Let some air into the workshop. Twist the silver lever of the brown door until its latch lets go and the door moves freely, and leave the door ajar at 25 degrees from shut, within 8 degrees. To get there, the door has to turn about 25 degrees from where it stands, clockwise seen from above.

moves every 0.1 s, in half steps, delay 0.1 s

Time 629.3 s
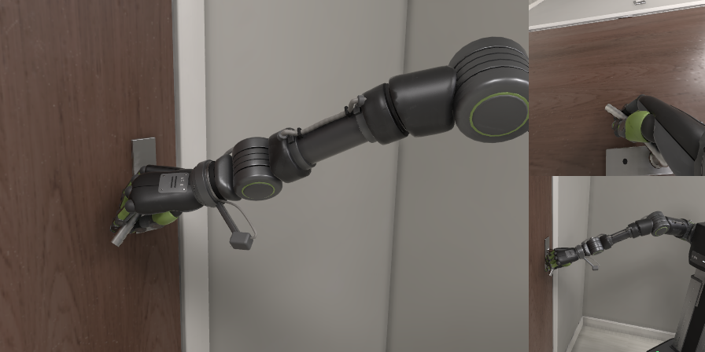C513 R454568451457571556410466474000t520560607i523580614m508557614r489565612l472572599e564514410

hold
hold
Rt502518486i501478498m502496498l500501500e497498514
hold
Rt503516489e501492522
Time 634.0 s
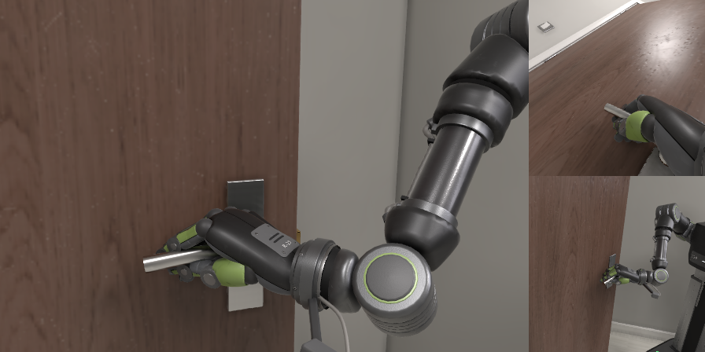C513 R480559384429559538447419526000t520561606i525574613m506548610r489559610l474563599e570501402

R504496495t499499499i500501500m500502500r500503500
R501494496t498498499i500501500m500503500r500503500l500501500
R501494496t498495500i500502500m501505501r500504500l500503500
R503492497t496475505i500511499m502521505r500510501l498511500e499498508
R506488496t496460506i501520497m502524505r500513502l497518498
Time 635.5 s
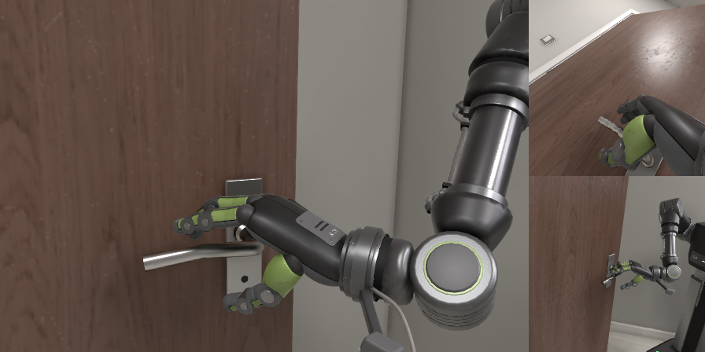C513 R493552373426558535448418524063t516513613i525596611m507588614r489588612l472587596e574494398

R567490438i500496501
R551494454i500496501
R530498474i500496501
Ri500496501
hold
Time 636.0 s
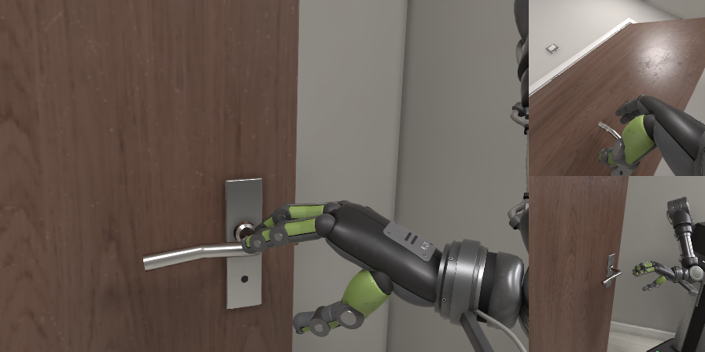C513 R506551362426558535448418524061t516513613i525591612m507588614r489588612l472587596e576494393

hold
R500498500
hold
hold
hold
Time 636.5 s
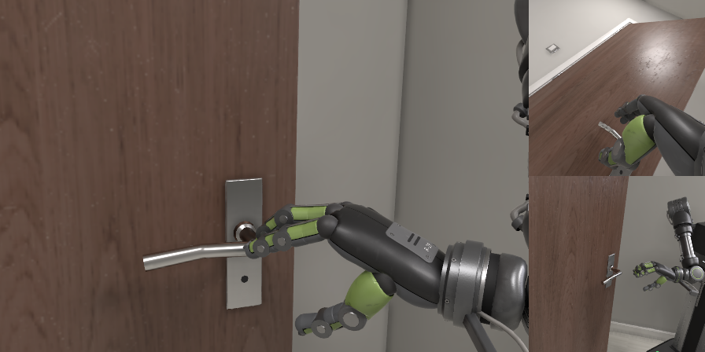C513 R506551362426558535448418524059t516513613i525588613m507588614r489588612l472587596e576494394

hold
hold
hold
hold
hold
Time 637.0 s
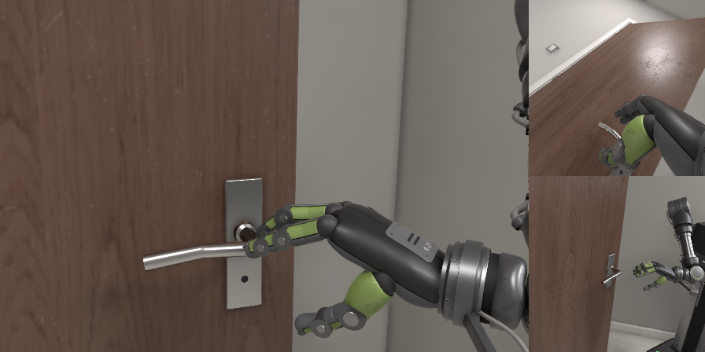C513 R505551362426558535448418524059t516513613i525588613m507588614r489588612l472587596e576494394

done
